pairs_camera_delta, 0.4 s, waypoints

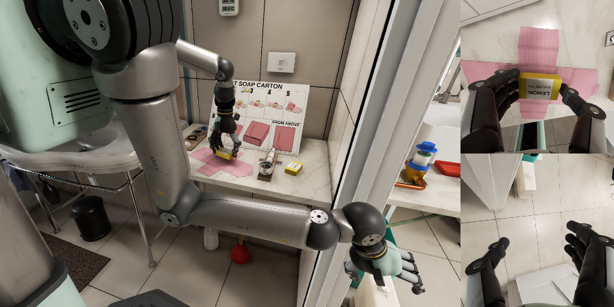R 360 291 525, 51 70 49, 83 -25 -50, 96, tips 0 -58 145, 23 56 147, 0 56 147, -23 56 147. L -19 -14 895, 0 88 48, 79 29 -54, 65, tips 0 45 145, 23 -37 146, 0 -38 146, -23 -37 146. Base. Camera 1326, 0 -87 -49

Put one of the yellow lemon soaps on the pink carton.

R: position x=-3 y=-8 z=-3 rotation rx=-9.1 ry=-14.7 rz=-4.2 grip=-1 thumb thumb_x=+0 thumb_y=+0 thumb_z=+0 index index_x=+0 index_y=+0 index_z=+0 middle middle_x=+0 middle_y=+0 middle_z=+0 ring ring_x=+0 ring_y=+0 ring_z=+0 | L: position x=-2 y=+7 z=+11 rotation rx=+0.0 ry=+0.2 rz=+0.2 grip=-15 thumb thumb_x=+0 thumb_y=-11 thumb_z=-1 index index_x=+0 index_y=+7 index_z=-1 middle middle_x=+0 middle_y=+7 middle_z=-1 ring ring_x=+0 ring_y=+7 ring_z=-1 | base forward=+0 left=+0 turn_left=+0.0
